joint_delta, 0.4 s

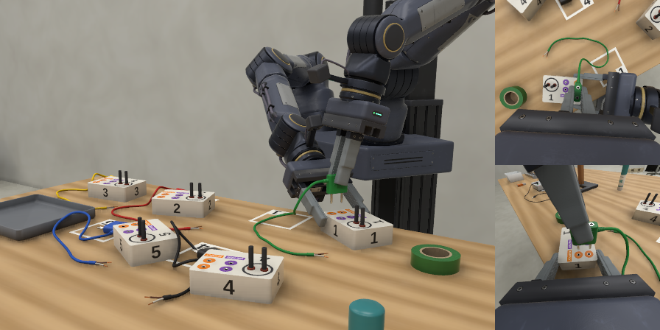R joints -45 103 33 38 15 14 106, 368 517 24, 0 88 -47, 100 0 0, 69. L joints 97 35 71 101 126 -50 -9, 379 521 91, 26 0 -96, 0 -100 0, 12. Torso joints 494. Camera 785 1186 263, -35 -92 -20, -94 35 0

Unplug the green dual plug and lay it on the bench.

R501499499502500500501523 L500500500500500500500488
